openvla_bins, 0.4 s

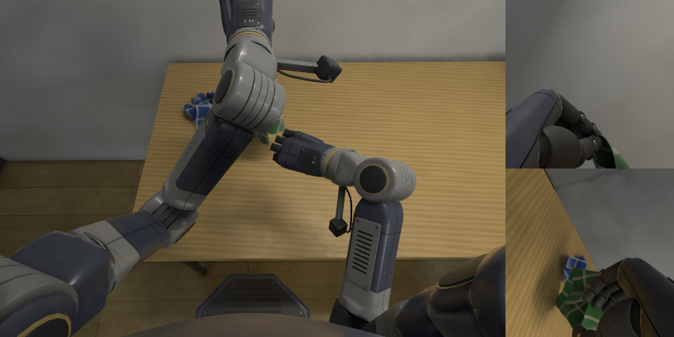R 92 -28 580, 3 -15 99, -96 -26 -1, 29, tips 15 25 124, 21 69 125, 4 69 126, -12 69 122, -27 72 109. L 11 -267 441, 3 -39 92, 4 92 39, 0, tips 19 -49 123, 22 -58 128, 5 -41 122, -12 -47 121, -27 -48 109. Base. Head 0 60. Camera 1479, 0 -50 -87

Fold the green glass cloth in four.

128 128 128 128 128 128 79 128 128 128 128 128 128 128 128 128 128 128 128 128 128 128 128 128 128 128 128 128 0 128 128 128 128 128 128 128 128 128 128 128 128 128 128 128 128 128 128 128 128
